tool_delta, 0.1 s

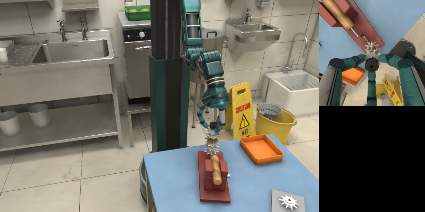R 190 562 818, 0 100 0, -29 0 96, 36, tips 0 -26 152, 23 13 153, -23 13 152. Base. Camera 1591, -1 50 86, 100 2 0

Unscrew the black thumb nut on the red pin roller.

R500500500500500500496t500503500i497498500m502499500 B500500500
